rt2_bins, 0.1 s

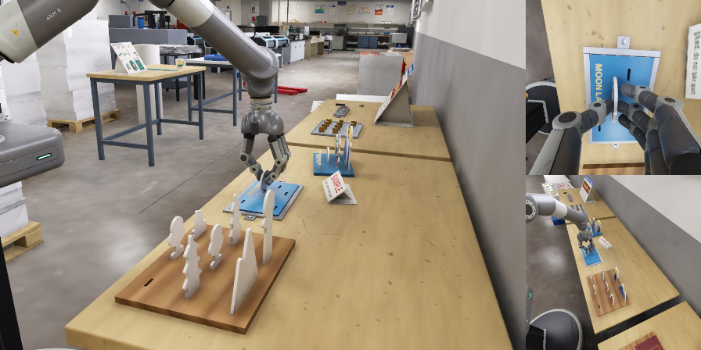R 514 479 62, 6 1 -100, 100 6 6, 1, tips 0 -11 174, 30 21 178, 0 13 175, -30 21 178. Camera 901 -547 439, -34 88 -33, 93 36 2

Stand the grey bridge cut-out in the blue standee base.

0 128 128 127 128 128 128 255 128 128 128 128 128 128 128 128 128 128 128 128
